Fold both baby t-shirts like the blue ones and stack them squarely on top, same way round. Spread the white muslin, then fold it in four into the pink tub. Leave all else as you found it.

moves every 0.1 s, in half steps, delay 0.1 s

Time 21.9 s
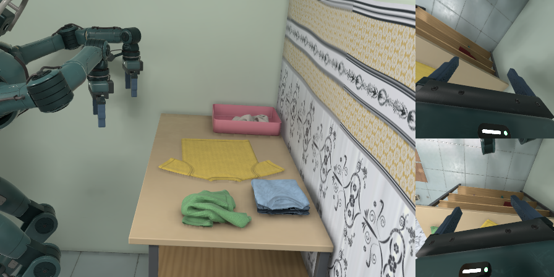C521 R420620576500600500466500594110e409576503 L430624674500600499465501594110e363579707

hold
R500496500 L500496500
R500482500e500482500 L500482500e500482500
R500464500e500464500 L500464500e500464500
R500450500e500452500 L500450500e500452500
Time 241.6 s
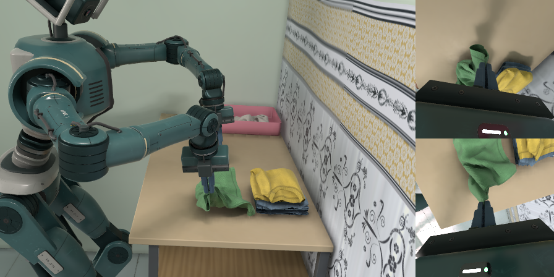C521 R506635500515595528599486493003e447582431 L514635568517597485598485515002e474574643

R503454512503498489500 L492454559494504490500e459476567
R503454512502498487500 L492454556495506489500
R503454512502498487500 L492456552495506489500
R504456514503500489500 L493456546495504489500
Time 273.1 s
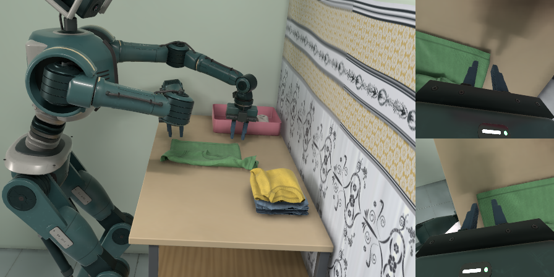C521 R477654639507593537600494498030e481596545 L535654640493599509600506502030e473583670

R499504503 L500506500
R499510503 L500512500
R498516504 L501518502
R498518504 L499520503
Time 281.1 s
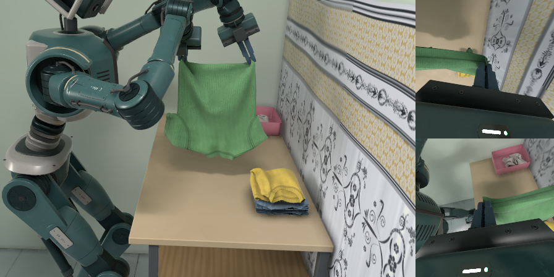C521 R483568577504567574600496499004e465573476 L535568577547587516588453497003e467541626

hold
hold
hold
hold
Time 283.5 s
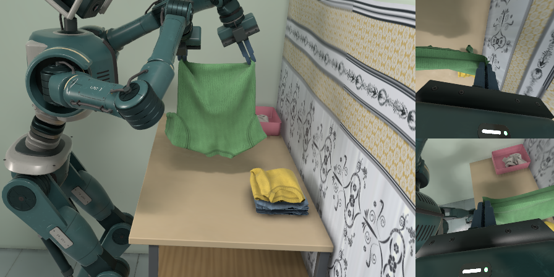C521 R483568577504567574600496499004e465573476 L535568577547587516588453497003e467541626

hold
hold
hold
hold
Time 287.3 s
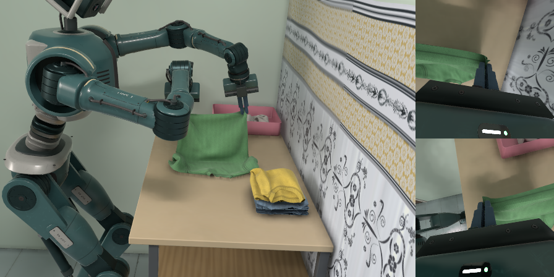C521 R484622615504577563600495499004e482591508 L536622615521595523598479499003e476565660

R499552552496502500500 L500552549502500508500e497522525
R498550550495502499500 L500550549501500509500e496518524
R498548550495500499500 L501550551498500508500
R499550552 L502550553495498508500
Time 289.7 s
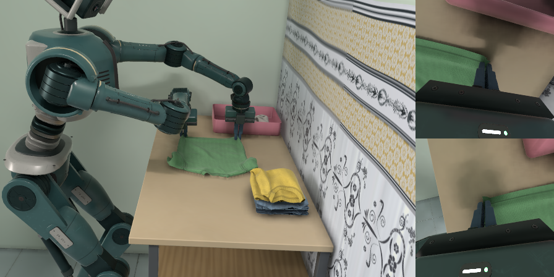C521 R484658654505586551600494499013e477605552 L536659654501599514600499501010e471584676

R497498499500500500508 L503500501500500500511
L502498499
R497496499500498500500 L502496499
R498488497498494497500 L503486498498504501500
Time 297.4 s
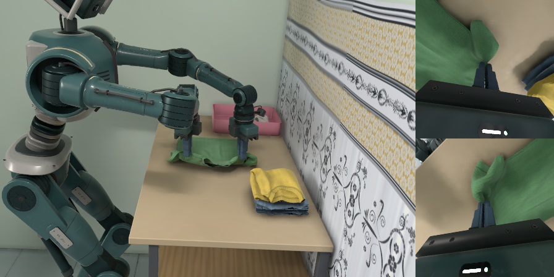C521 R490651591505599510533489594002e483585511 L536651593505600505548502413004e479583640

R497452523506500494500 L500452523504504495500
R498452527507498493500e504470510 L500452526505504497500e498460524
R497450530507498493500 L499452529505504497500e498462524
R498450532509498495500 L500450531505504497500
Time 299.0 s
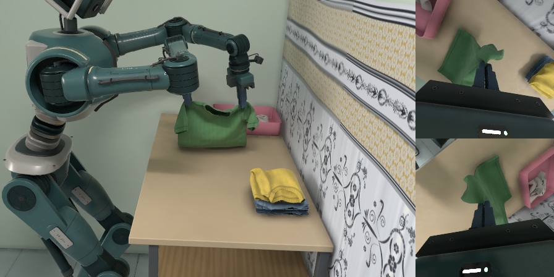C521 R489613616522593529526465590002e484567526 L535614617517597517540509409004e474560662

hold
R500500500
hold
L500500500
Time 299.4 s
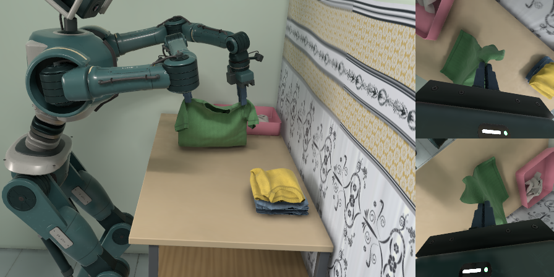C521 R489612617522593530526464590002e484567526 L535613618517597517539509408004e474559663

hold
hold
hold
hold
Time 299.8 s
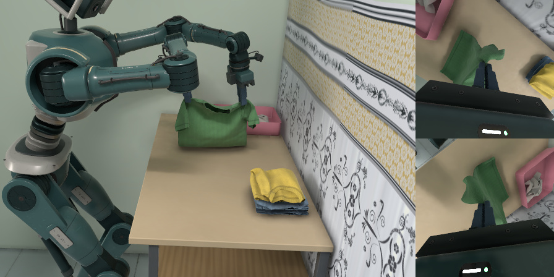C521 R489612617522593530526464590002e484567526 L535613618517597517539509408004e474559663

hold
hold
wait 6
R501514490501502502500 L499514491502498496500
R500528481503502505500 L500526481504496495500
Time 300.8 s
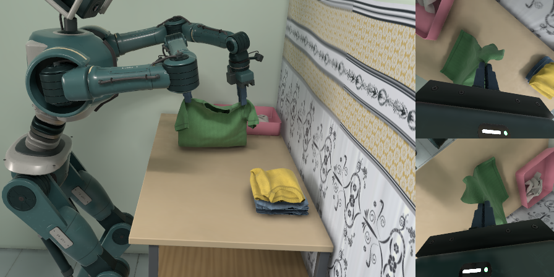C521 R489612617522593530526464590002e484567526 L535613618517597517539509409004e474559663

R500534477506502506500 L500534477506496494500
R500534477507502507500 L502534476505496492500
R498532478505502509500 L500534477505496492500
R499532475504502507500 L499534475503494493500
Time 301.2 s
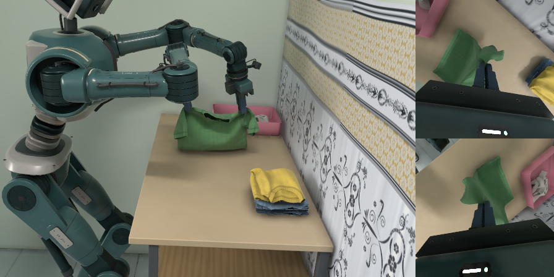C521 R488619612519592533529462588002e485572520 L535620613521595521543510410004e475562659

R499532475504502507500 L499534475503494493500
R499534475504502507500 L499534475505496492500
R499534475504502507500 L499534475506496494500e506508471
R499532475504502507500 L499534475504496495500
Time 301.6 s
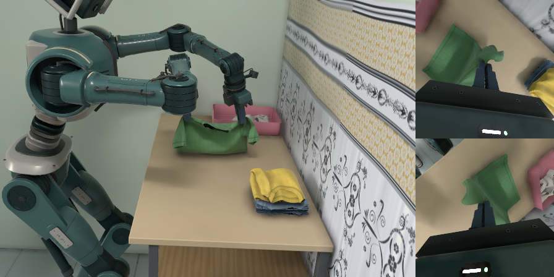C521 R488626607514592536532462586002e484577514 L535627608525594525546511412004e477565655

R499532475504504507500 L499532475503496493500
R499532475504506507500 L499532475500496493500
R498532473504506507500 L499532475500494493500
R498530473502506508500 L498532473500494493500
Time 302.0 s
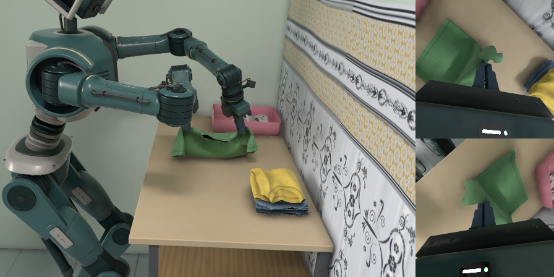C521 R488633601511592538537461584002e482582507 L535634603528592527550510414004e478567649

R498532473502506508500 L497532472500494493500
R498532473502506508500 L498532473499496494500
R498532473504506507500 L496534474500496496500
R498528473504504507500 L496530474501496495500
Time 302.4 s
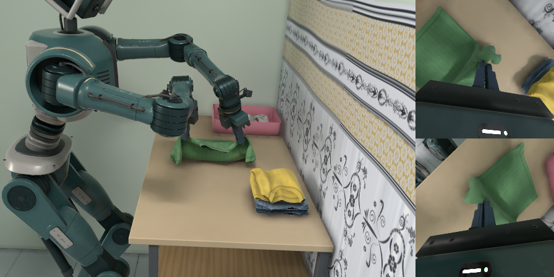C521 R487639596508592539542461582002e480587500 L534641597531591528553508416004e478571644

R497518483 L497520483
R499506494501502502500
hold
hold
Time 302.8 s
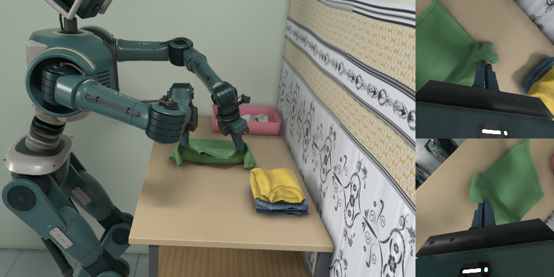C521 R487643593506591541545461580002e478589496 L533644594533590530555507417004e479574640

hold
hold
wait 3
R495494499499500498500 L493508497498498504500
R488486500497502495500 L485516495496498509500
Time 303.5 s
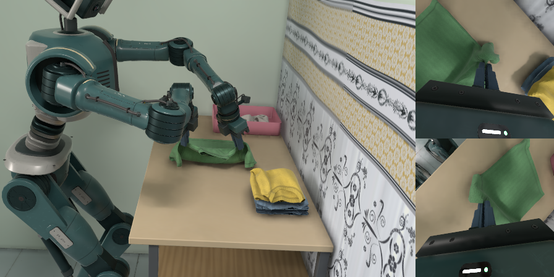C521 R487643593506591541545461580002e478589496 L533644594532590529555507417004e479574640

R486482499496502493500 L479520496496498512500
R486484499497502495500 L479520496496500512500
R486488499497502495500 L481520495496498512500
R486490499497502495500 L481520495496498512500
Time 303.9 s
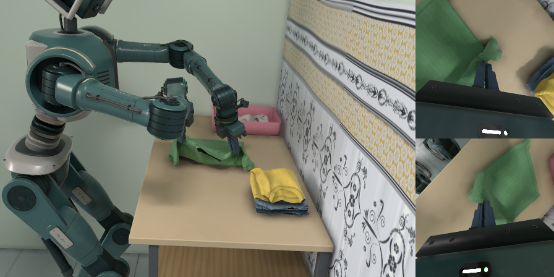C521 R484639593510592538544461581002e478587497 L529648593525593527555509417004e479576641

R486492499497500495500 L479520496496498512500e501508502
R487494498497500495500 L479520496496498512500e501504502
R488496500497500495500 L481520495496496512500e498510501
R488496500498502497500 L481520495497496511500
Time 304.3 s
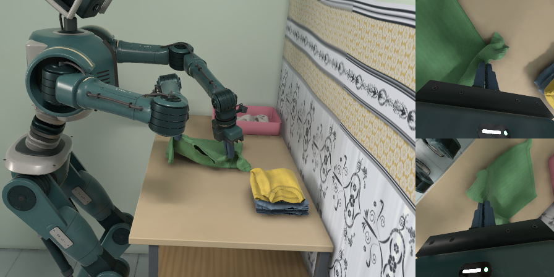C521 R481638593514592536543461582002e479586498 L525652592516596524556511418004e479578641

R488496500498502497500 L479520496497496511500
R488498500497502495500 L478520495497498511500
R488498500 L479520496496496512500
R488498500498500497500 L479520496495496510500
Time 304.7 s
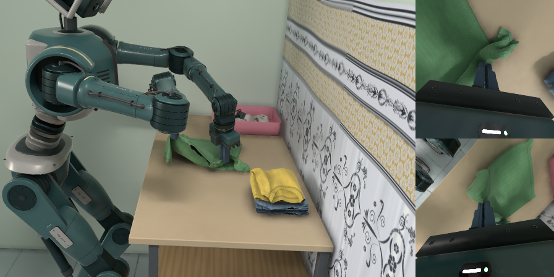C521 R479637593518592534543461582002e480584500 L521656591508597522557514419004e479582641

L487512498497498507500
R497500499499500498500
hold
hold
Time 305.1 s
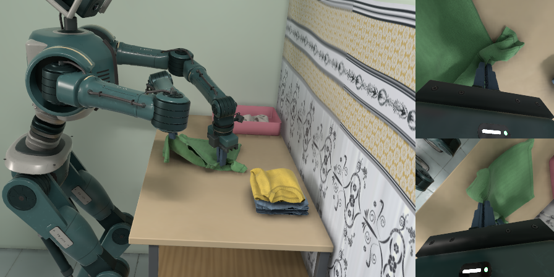C521 R477637593519592533542462582002e480584501 L518658591503598520557515419004e479584641

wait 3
R504508495 L507500493497500499500
R507518489498500501500 L514500484496502500500
R509524485497498502500 L517498482494502501500
R512522485497498502500 L517498482493502500500
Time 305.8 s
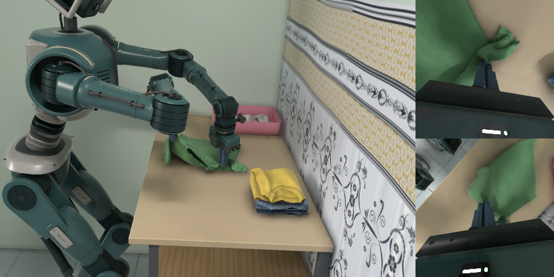C521 R478639591518593533542462583002e480585500 L520658589503598518556513419004e479584640

R513522487497498502500 L519498486495502499500
R513524487497500502500 L519500486495502499500
R513524487495500503500 L520500487493502500500
R516524488494498501500 L520500487493502500500
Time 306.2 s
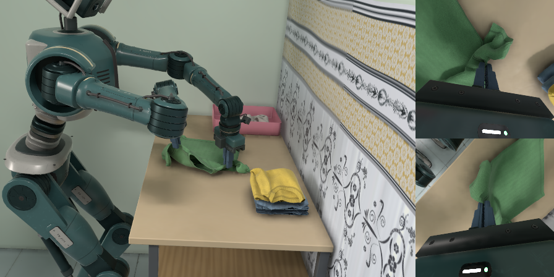C521 R481644588516594530542465584002e479587498 L524658586504599514555510417004e478585637

R516524488494498501500 L523500491495502499500
R518524487494498501500 L523500491495504496500
R518526487494498501500 L524500490493504497500
R519526489495498499500 L524500490495504499500
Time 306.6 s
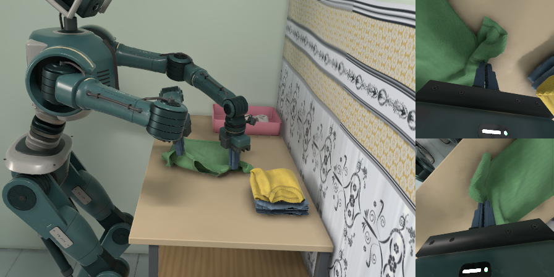C521 R484649586515595526541470586002e478588497 L529658584505599510554505416004e478587634

R522526489495496499500 L525502492495502499500
R522526489494496501500 L525502492493502497500
R522528489494498501500 L526502493493502497500
R520526490494498501500 L526502496495504499500
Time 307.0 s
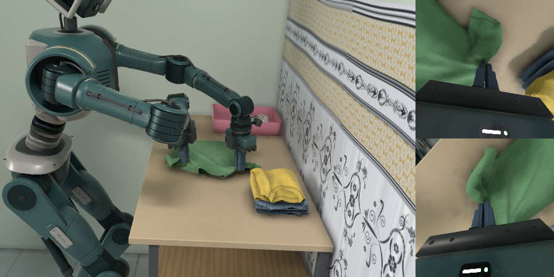C521 R489655583514596523539474588002e478590497 L534658582507600505552501415004e477588630

R515516493
hold
hold
hold
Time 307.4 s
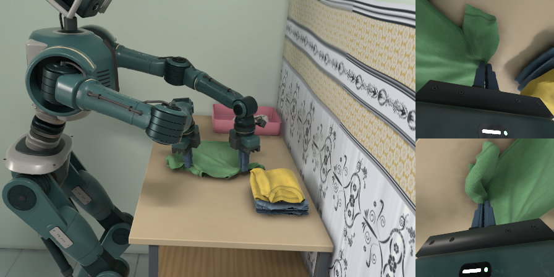C521 R491658582513597521538476589002e478591498 L537659582507600503551499414004e477589628

R499500498500500500510 L503500498500500500506
R499500498500500500516 L502500496500500500515
R498500497 L501500495
R498500497500500500514 L501498497500500500512
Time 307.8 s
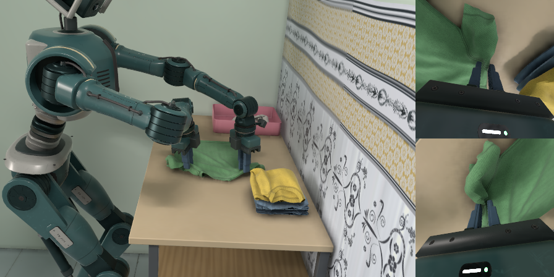C521 R491658582513597521538476589018e478591497 L537659581507600503551499414019e476589627

hold
R502498499
hold
R502496499500502500500 L501498502500498500500
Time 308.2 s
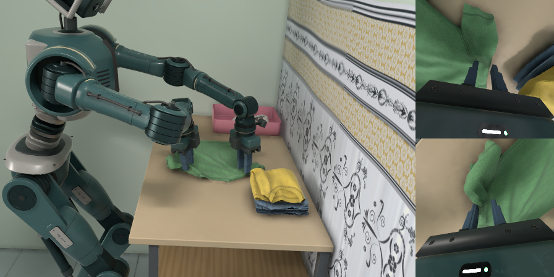C521 R491657582513597521538475589028e478591497 L537659581507600503551499414028e476589626

R499488498501506502500e502488499 L500488504500494500500
R499476498502508503500 L501476509500488500500
R502462499503510505500 L499462514500486500500
R504452500503512505503 L498454520499486503500e508466525
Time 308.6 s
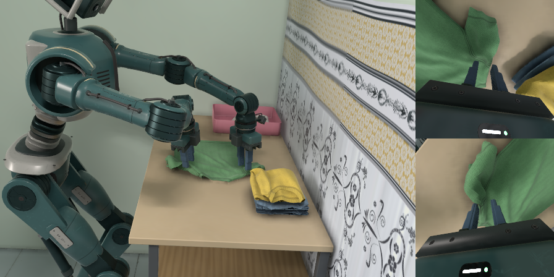C521 R491653581512597521543475587028e478588496 L537654583507600504557499418028e477587629

R506454499505512504500 L498454527499486503500
R509464499506512506500 L498464532499484503500
R517476501507518507500 L500476538499480503500
R525486503507524512500 L500486547499474503500
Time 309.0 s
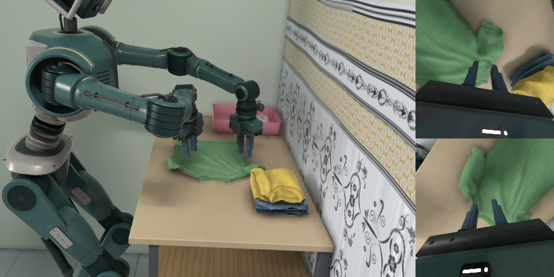C521 R492645581511596524551474582031e477585494 L537647588505600504565500424028e478582634

R537492503510528513500 L500492561499472503500
R551494504510530513500 L499494571499472503500
R562494506509530511500 L498494581499472503500
R569494509509528511500 L497496584499470503500
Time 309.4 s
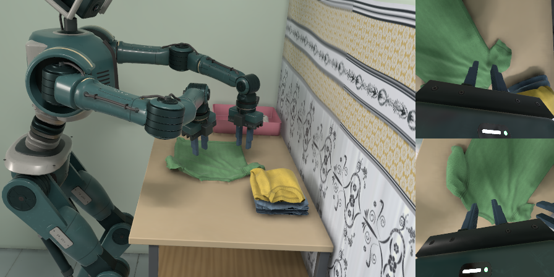C521 R501644582508596528569475568031e477586494 L537645601502600504578501438028e479580645

R573494509509528511500e506504513 L498496585498470504500e492490564
R575496508509528511500e509504523 L499496583499472505500
R573498509511528510500e510504524 L499496575500472504500
R566500509511528510500 L499500567499472503500
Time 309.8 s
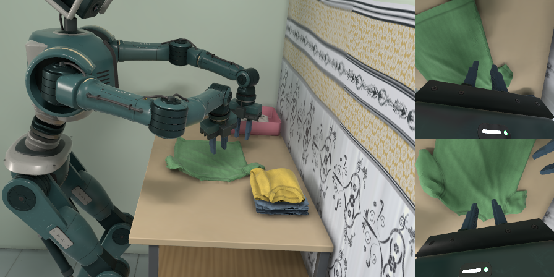C521 R518643584506594534585477548031e480587500 L536644621499600503591503458028e476578662

R561502507509526511500 L498502558499476503500
R558502507508524509500 L499504552499478503500
R556506508508522509500 L499508548499480503500
R555510509507522507500 L499512545499480503500
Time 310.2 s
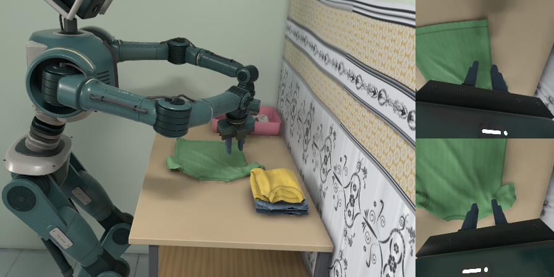C521 R531643585505592538593482531031e481589506 L536645632496600502597504474028e474579669

R555514509507522507500 L498514543499480503500
R555518509507522507500 L500518542499480503500
R555520509508522509500 L500520538501480502500
R553522510508522509500 L500522535501480502500
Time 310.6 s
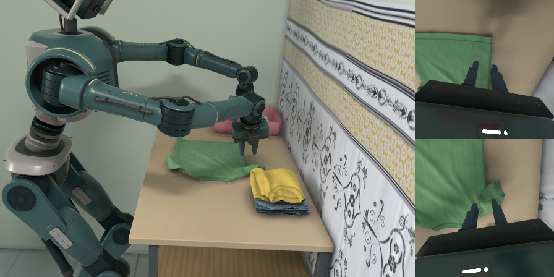C521 R541646587506591542598486517031e483591512 L536648640495600501599506487028e473581672

R553524510507522507500 L498524532498480501500
R548524510506520506500 L500524526498480501500e495506510
R530514507505514504500 L500516516
hold
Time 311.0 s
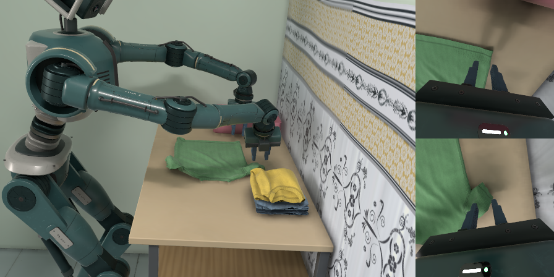C521 R551651589507589545600492502031e484594524 L536652646494600500600506501028e471583675

L499500498500500500500
R501500497
hold
R500502500
R500506504 L500506500500498500500
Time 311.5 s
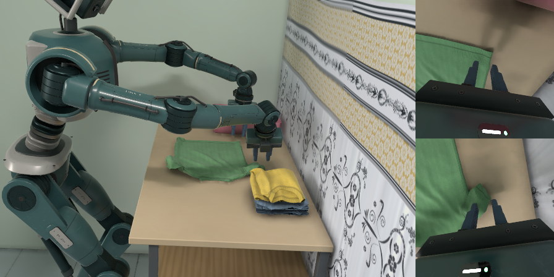C521 R552651589507589546600492501031e484594526 L536653646494600500600506501028e471583675

R501512509500500500497 L501512502
R502518511499500498497 L501520502500498500500
R503522512 L501522502500498500500
R502524515 L500524500500496500500
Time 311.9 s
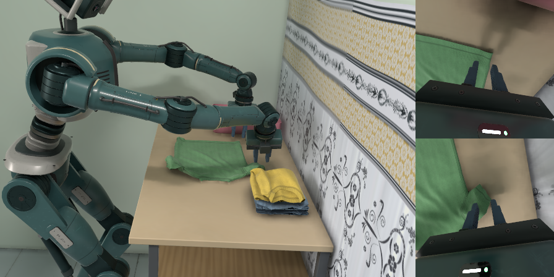C521 R552654590507589545600491501028e484595528 L536655646494600500600506502028e471584675

R502524515 L501524502
R502522515 L501526502500496500500
R504522514 L501524502
R503520512 L501520502500498500500
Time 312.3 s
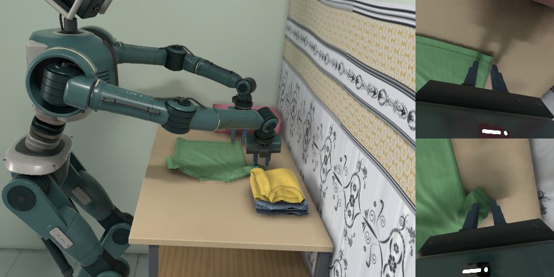C521 R552658593508589545600491501028e483597533 L536660646493600500600507505028e472587674

R501516509 L501516502500498500500
R500508504500500500497 L500510500
R501506502
R501506502500500500490
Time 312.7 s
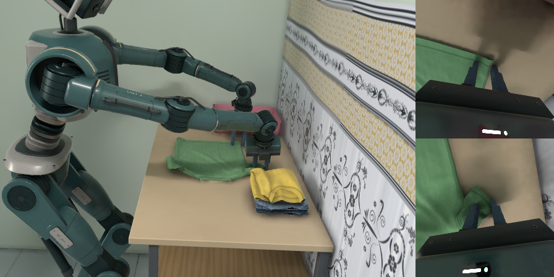C521 R553661595508589545600491501027e482598538 L536663647493600500600507506028e472589673

hold
R502504499499500498510
hold
hold
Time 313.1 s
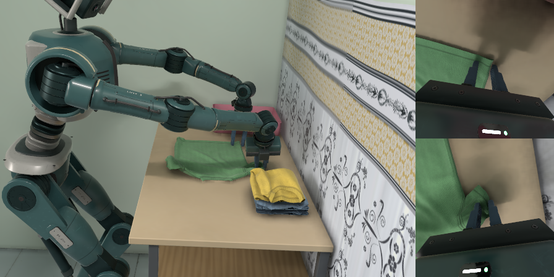C521 R553661595508589545600491501021e482598539 L536663647493600500600507506028e472589673

R499506498
hold
hold
hold
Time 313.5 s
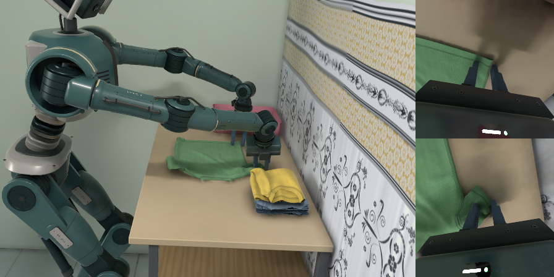C521 R553661595508589546600490501027e482598538 L536663647493600500600507506028e472589673

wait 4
L502504499
L502506499
L500506500
hold
hold
R497506499499500503496 L500506500500500500494
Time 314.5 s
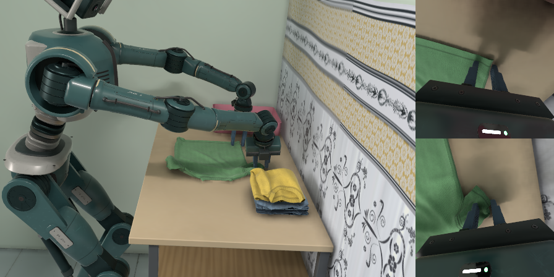C521 R553661595508589546600490501027e482598538 L536663647494600500600506506028e472589673

R495506499500500504491 L497506499500500500490
R495506499499500505500 L495506499
R496506498499500505495 L496506500500500500494
R496504500500500507500 L494506501
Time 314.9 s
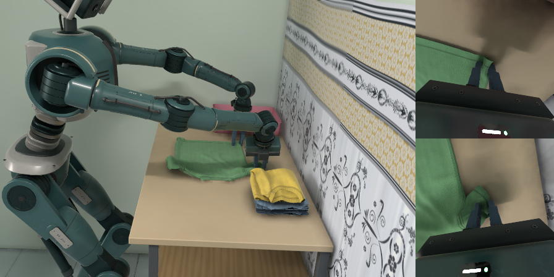C521 R552661595506589545600493501014e482598539 L535663646494600500600506506014e472589673

R496504500500500507496 L494508501500500500497
R495504499 L494508501
R495504499499500505497 L494508501501500502497
R496504498 L494508501
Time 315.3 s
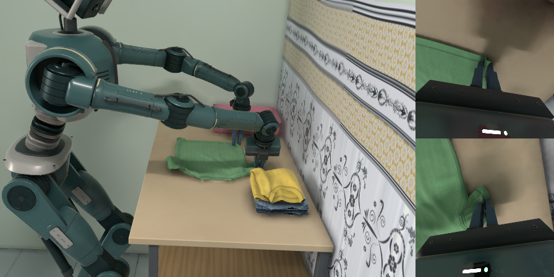C521 R551661595502589546600497501004e482597543 L534663646494600500600506506006e471589675

R494504501 L494508501
R495504499 L494508501
R495504499 L494508501
L494508501
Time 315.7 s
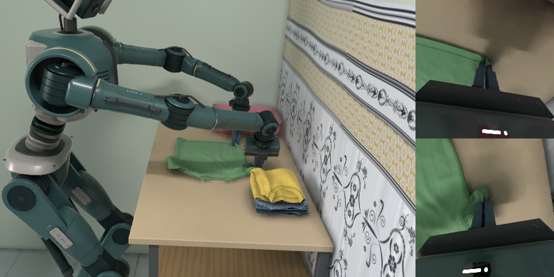C521 R550661595501589546600498501003e482597542 L533663646494600500600506506005e471589675

hold
hold
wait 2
R497488499500498496500 L498498501500500496500
R496472500496498490500 L497486502501500490500
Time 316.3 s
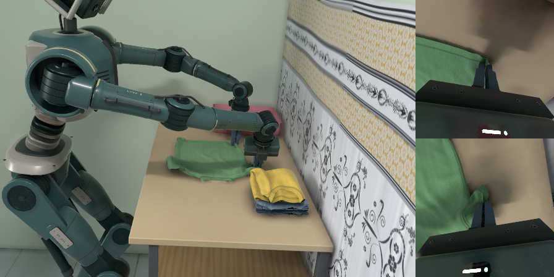C521 R550661595501589546600499501003e482598541 L533663646494600500600506506005e470589676

R493462500497500488500 L496478500502500487500e487478529
R488462500498500489500 L495476499500500488495e488476526
R486468497498498489500 L493480500500500488500
R485470498495498489500 L491482501501500486500
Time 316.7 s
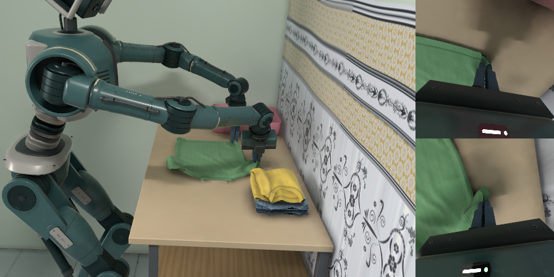C521 R548655595507590544600491501003e483595528 L532660646501600500600499506004e468585681

R480472498494498487500 L490482499500500484500
R477472497496498486500 L490484499501498483500
R472474496496498486500 L487488498501498483500
R466474498495500484500 L483488499500498481500
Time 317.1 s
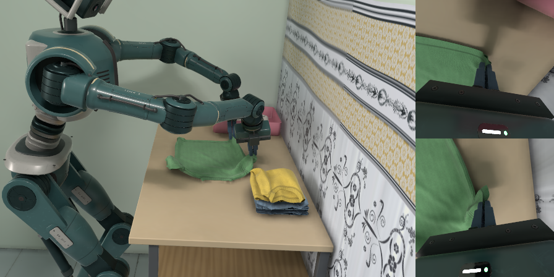C521 R544649595515590541598482503003e484592519 L530656646512599501599488507003e464582688

R461476498495500484500 L480488498502500480500
R458480497495498484500 L480488498502500480500
R460486496495498484500 L480492498502498480500
R462492495496498486500 L481496500500498481500
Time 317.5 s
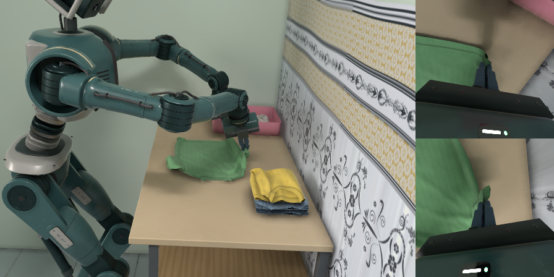C521 R536644594526589538595471505003e483587510 L526653646526596502596474507003e459581694

R462498495496500486500 L483500499500498481500
R465502496496500486500 L484502500502500480500
R466506498496500486500 L483504499503500482500
R466510498496500486500 L484504500502498480500
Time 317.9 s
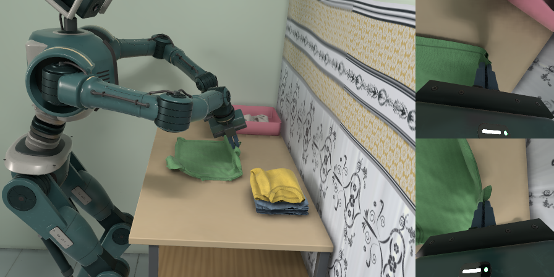C521 R528643593536586535591459506003e481586504 L522653646541591504591459507003e454582700

R466516498496500486500 L487506498502498480500e485506514
R466520498496500486500 L486506497502500480500e489504509
R467524497496500486500 L485508498502500480500
R467528497498502485500 L486510499500498481500
